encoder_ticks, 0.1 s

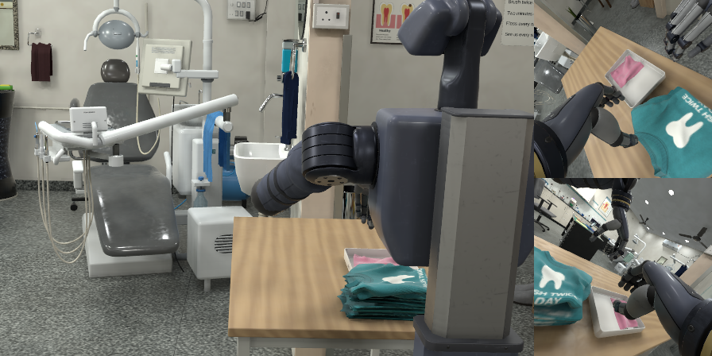R joints 36 47 -47 86 127 -39 -77, 579 -143 183, 27 56 -79, 33 71 62, 28, tips 15 25 124, 21 68 125, 4 68 125, -12 68 122, -27 71 109. L joints 60 20 -60 93 42 -89 44, 572 38 212, -17 4 -99, -95 25 17, 76, tips 15 -1 124, 21 -92 126, 4 -92 126, -12 -93 122, -28 -94 107. Torso joints 682. Base. Camera -1201 388 705, 98 -3 -21, -3 -100 3
2463,2579,1518,3027,3489,1600,1176,28,15,25,124,21,68,125,4,68,125,-12,68,122,-27,71,109,2730,2276,1368,3110,2529,1037,2544,76,15,-1,124,21,-92,126,4,-92,126,-12,-93,122,-28,-94,107,682,0,0,2048

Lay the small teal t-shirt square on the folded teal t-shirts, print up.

2487,2601,1502,3053,3492,1610,1207,28,15,25,124,21,68,125,4,69,125,-12,69,122,-27,71,109,2740,2277,1366,3111,2538,1034,2546,76,15,-1,124,21,-92,126,4,-93,126,-12,-93,121,-28,-94,107,664,0,0,2048
